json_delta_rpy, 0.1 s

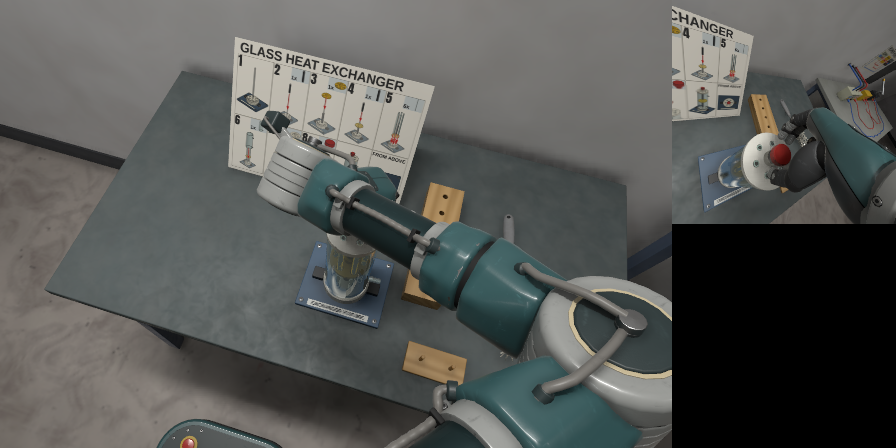R 536 -199 314, -1 0 -100, 71 -70 -1, 44, tips 15 17 124, 24 76 125, 7 76 126, -10 40 66, -21 39 59. Base. Camera 205 -235 918, 45 9 -89, 28 -96 4

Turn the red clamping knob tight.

{"arm": {"position": {"x": -0.7, "y": 0.2, "z": 0.0}, "rotation": {"roll": -0.1, "pitch": 0.1, "yaw": 10.9}}}
